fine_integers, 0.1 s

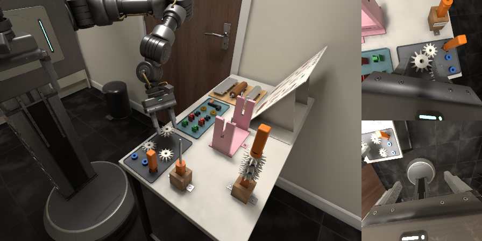R 372 -105 336, 0 0 -100, 0 -100 0, 110. L 513 189 93, 49 -25 -84, -45 -89 0, 54. Base. Camera 856 -218 562, -44 64 -63, 83 56 -1
37190,-10547,33561,31400,-14,4,11000,51304,18923,9251,28069,-6712,8393,5434,0,0,0

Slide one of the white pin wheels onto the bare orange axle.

37229,-10634,33548,31417,-15,-1,11000,53993,16206,13197,28383,-6091,8451,4840,-7,0,2
